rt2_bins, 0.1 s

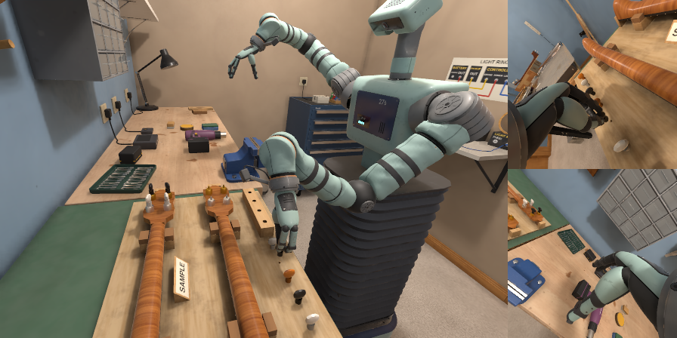R 465 -314 358, 0 0 -100, 100 0 0, 81, tips 13 -10 103, 18 89 104, 3 90 105. L 515 302 64, 0 0 -100, 0 -100 0, 4, tips 13 -29 105, 20 -46 106, 5 -47 105. Base. Camera 697 663 423, -26 -87 -42, -96 27 6

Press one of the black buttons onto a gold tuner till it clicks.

0 128 128 128 128 128 128 0 128 128 128 128 128 128 128 128 128 129 125 142 128 128 118 255 128 128 128 128 128 128 128 128 128 128 128 128
